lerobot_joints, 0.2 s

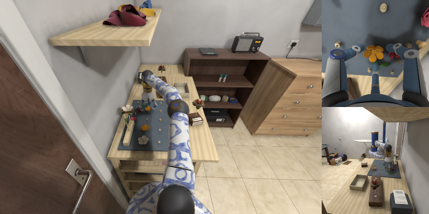R joints -129 -72 -105 49 -65 89 -35, 623 -275 891, 4 4 -100, 85 52 6, 58, tips 0 -37 147, 32 19 147, -32 19 147. Torso joints 470. Base. Camera 6 98 1504, 60 -48 -65, -62 -78 0
{"j1.pos": -129.3, "j2.pos": -72.5, "j3.pos": -104.7, "j4.pos": 48.7, "j5.pos": -64.8, "j6.pos": 88.7, "j7.pos": -35.3, "grip.pos": 41, "thumb_x.pos": 0.0, "thumb_y.pos": -37.4, "thumb_z.pos": 146.8, "index_x.pos": 32.1, "index_y.pos": 18.8, "index_z.pos": 146.5, "middle_x.pos": -32.1, "middle_y.pos": 18.6, "middle_z.pos": 146.6, "t1.pos": 470.2, "forward.pos": 0.0, "left.pos": 0.0, "turn_left.pos": 0.0}

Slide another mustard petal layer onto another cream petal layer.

{"j1.pos": -129.4, "j2.pos": -72.5, "j3.pos": -104.7, "j4.pos": 48.5, "j5.pos": -64.8, "j6.pos": 88.7, "j7.pos": -35.3, "grip.pos": 39, "thumb_x.pos": 0.0, "thumb_y.pos": -34.5, "thumb_z.pos": 146.9, "index_x.pos": 30.4, "index_y.pos": 17.0, "index_z.pos": 146.6, "middle_x.pos": -30.4, "middle_y.pos": 16.8, "middle_z.pos": 146.6, "t1.pos": 470.2, "forward.pos": 0.0, "left.pos": -0.1, "turn_left.pos": 0.0}
